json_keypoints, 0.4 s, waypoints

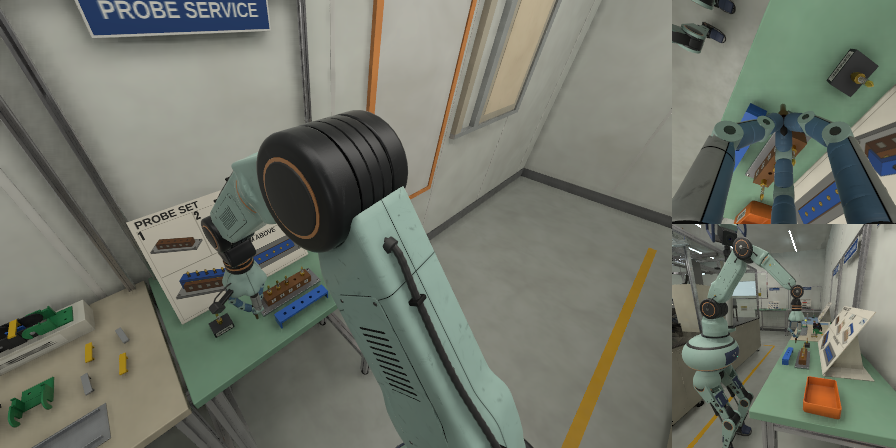R 480 58 976, 0 0 -100, 100 1 0, 3, tips 0 -10 146, 8 5 146, -8 5 146. Base. Camera 38 156 1553, 61 -50 -62, -63 -77 0
{"arm": {"points": [480.1, 58.4, 1095.7, 468.7, 57.9, 975.7, 491.7, 58.1, 975.7], "thumb": [0.0, -9.6, 146.2], "index": [8.1, 4.5, 146.2], "middle": [-8.4, 4.6, 146.0]}, "base": [0.0, 0.0, 0.000]}

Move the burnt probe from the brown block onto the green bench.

{"arm": {"points": [478.1, 74.8, 1058.9, 468.0, 75.1, 938.9, 488.0, 75.3, 938.9], "thumb": [0.0, -8.9, 145.2], "index": [7.2, 3.6, 145.2], "middle": [-6.5, 3.6, 145.0]}, "base": [-0.1, 0.0, 0.000]}
